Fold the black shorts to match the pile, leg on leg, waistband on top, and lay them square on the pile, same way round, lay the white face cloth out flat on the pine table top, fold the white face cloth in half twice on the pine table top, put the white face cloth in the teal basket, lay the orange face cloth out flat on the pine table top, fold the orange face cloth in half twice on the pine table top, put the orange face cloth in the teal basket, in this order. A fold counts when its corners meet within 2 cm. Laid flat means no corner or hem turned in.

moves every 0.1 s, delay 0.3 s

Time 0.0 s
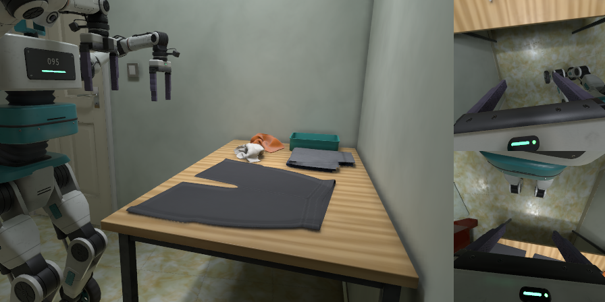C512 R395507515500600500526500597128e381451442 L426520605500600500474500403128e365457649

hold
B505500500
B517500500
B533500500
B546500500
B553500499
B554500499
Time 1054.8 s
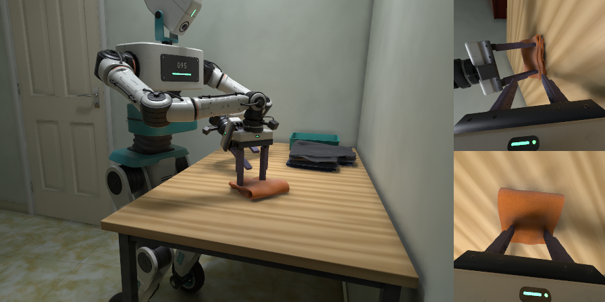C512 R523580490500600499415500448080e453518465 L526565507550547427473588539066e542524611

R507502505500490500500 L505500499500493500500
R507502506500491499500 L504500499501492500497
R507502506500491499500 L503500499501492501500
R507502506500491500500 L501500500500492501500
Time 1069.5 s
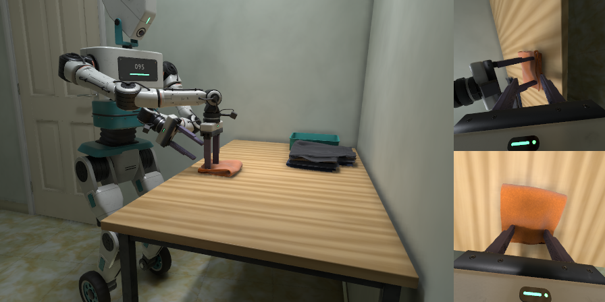C512 R488580540501600499469499405080e416512518 L474566546583550474453587515060e459551624

hold
B499500500
hold
hold
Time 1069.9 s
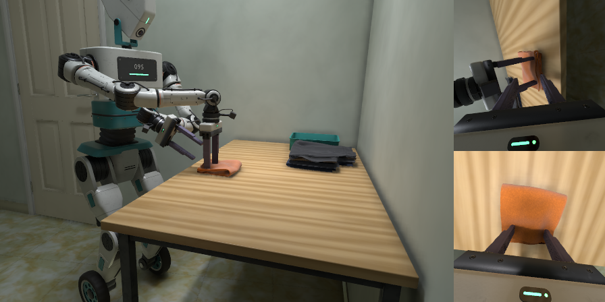C512 R487580541501600499469499405080e415512519 L473566546583550474453587515060e458551624

B499500500
hold
hold
B499500500
B498500500
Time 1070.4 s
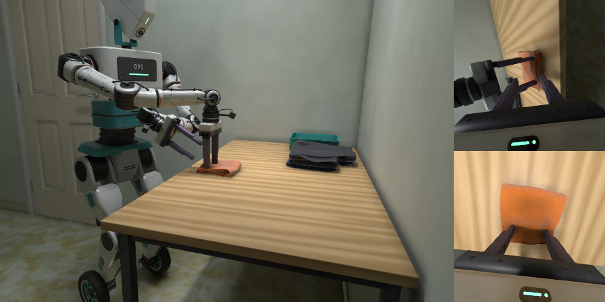C512 R487580541501600499469499405080e414512519 L473566546583550474453587515060e458551625

B498500500
B497500500
B497500500
B497500500
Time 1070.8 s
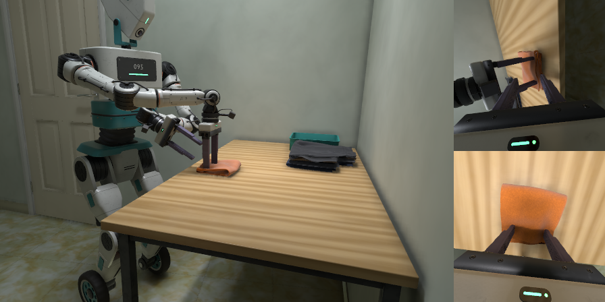C512 R486580541501600499469499405080e414512519 L473566547583550474453587515060e457551625

B497500500
B496500500
B496500500
B496500500
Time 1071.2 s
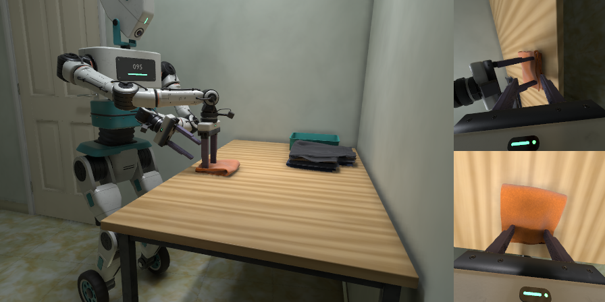C512 R485580542501600499469499405080e413512520 L472566547583550474453587515060e456551626

B496500500
B495500500
B495500500
B495500500
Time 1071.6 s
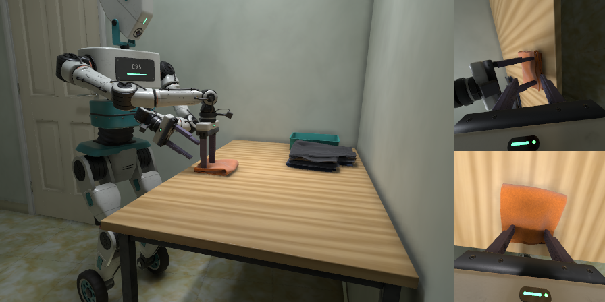C512 R484580543501600499469499405080e412512521 L470566549583550474453587515060e455551627

B495500500
B494500500
B494500500
B495500499
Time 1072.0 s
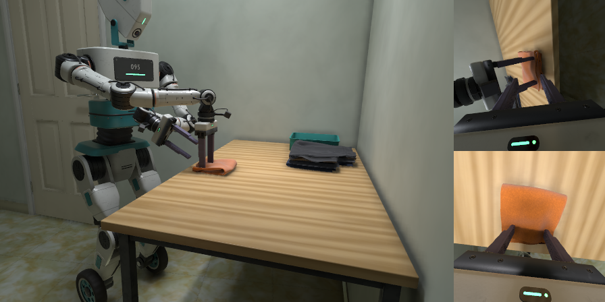C512 R482580544501600499469499405080e410512522 L468566550583550474453587515060e453551628

B495500499
B495500500
B495500501
B495500500
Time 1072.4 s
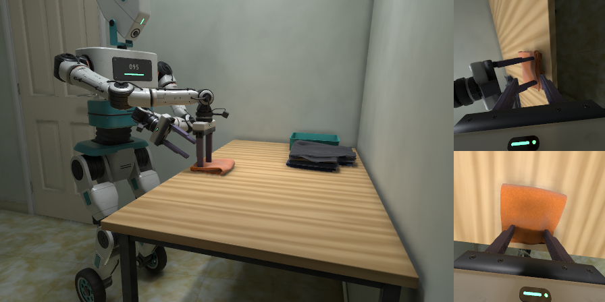C512 R480580546501600499469499405080e408512524 L466566551583550474453587515060e451551629

B494500500
B495500500
B495500500
B495500500
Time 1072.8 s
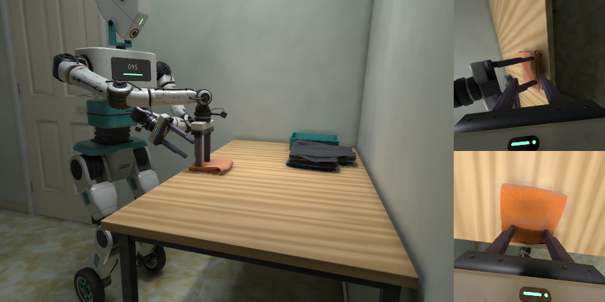C512 R478580547500600499469499405080e406512525 L465566553583550474453587515060e450551631

B496500500
B496500500
B496500500
B496500500
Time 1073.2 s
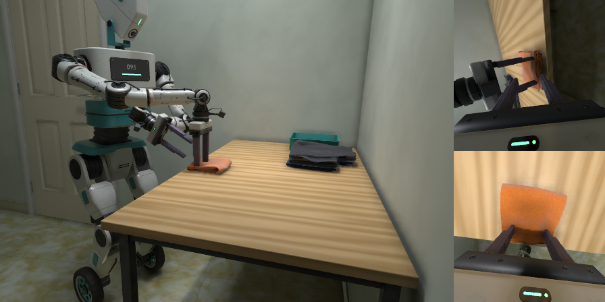C512 R476580548501600499469499405080e404512526 L463566554583550474453587515060e448551632

B497500500
B497500500
hold
B498500500
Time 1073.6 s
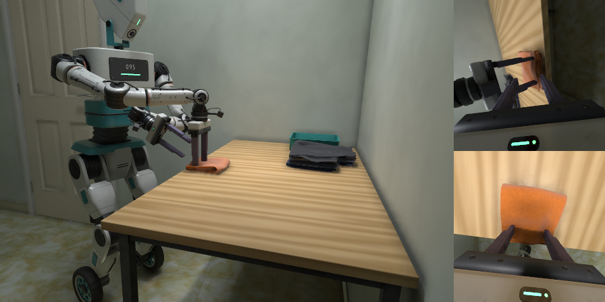C512 R475580549501600499469499405080e403512527 L461566555583550474453587515060e446551633

hold
B498500500
hold
hold
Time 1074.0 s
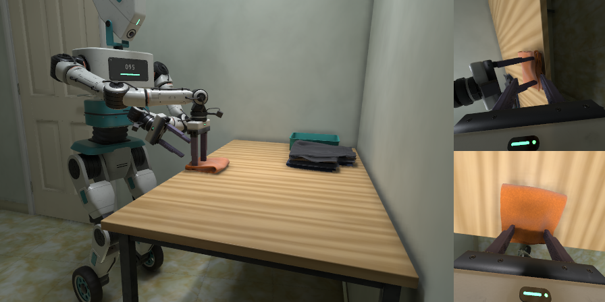C512 R474580550501600499469499405080e402512528 L461566555583550474453587515060e446551634

hold
B498500500
B495500500
B493500500
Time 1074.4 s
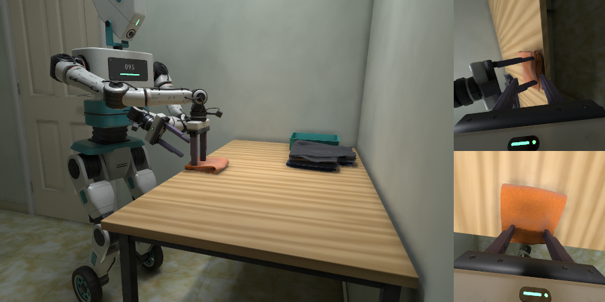C512 R474580550501600499469499405080e402512528 L460566556583550474453587515060e445551634

B492500500
B491500500
B492500500
B494500500
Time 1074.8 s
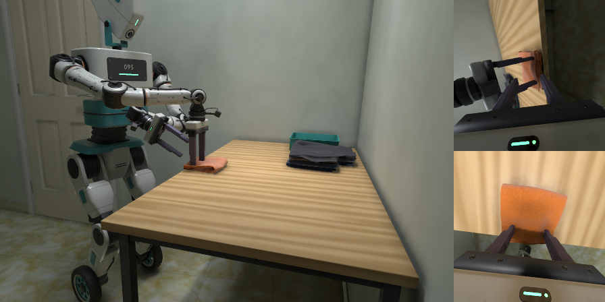C512 R472580552501600499469499405080e400512529 L459566557583550474453587515060e444551635

hold
hold
hold
R500500500500500500500 L500502500500500499500
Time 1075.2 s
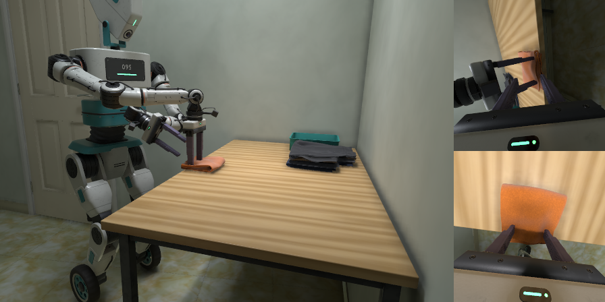C512 R470580553501600499469499405080e398512531 L456566559583550474453587515060e441551637

L500505500499500498500e494505505
R499501500 L500509501499500496500e490508508
R498502500 L500511501499500495500e490508509
R498502500 L500512501498500494500e488509509
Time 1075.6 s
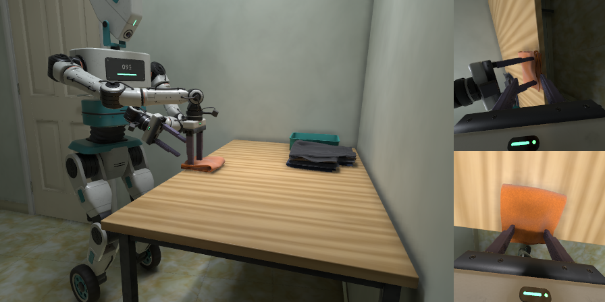C512 R470580553501600499469499405080e398511531 L456567559583549474454587515060e441551637

R497502501 L499513501498500494500e486510510
R497501501 L499513501498500493500e484510510
R497501501 L499512501497500492500e483509510
L499511501497500492500e486507508
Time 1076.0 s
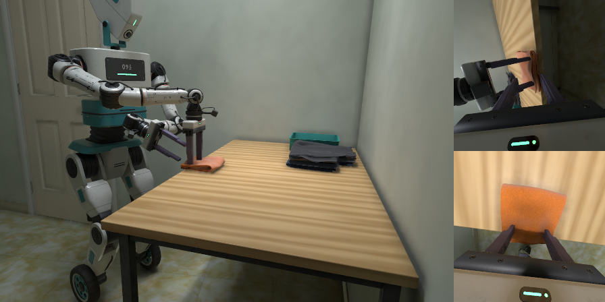C512 R469580553501600499469499405080e397512531 L456572559587542473460591513060e436555641

R497502500 L499509500498500492500e489506505
L499508500498500492500e490505504
R498501500 L498509501498500492500e490504504
R498501500 L498508501497500492500
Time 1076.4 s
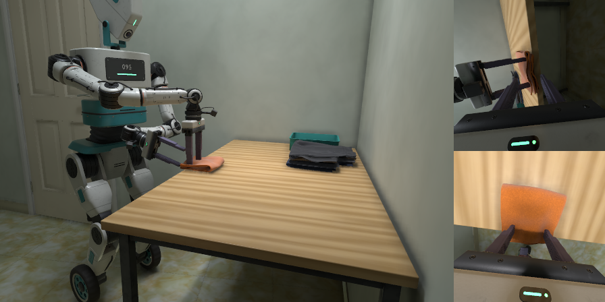C512 R469580554501600499469499405080e397512530 L456577560591530472471595509060e430558645

R497502500 L497507500497501492500
L498507500498500492500
R498501500 L498507501498500492500
R498501500 L498505501497500492500
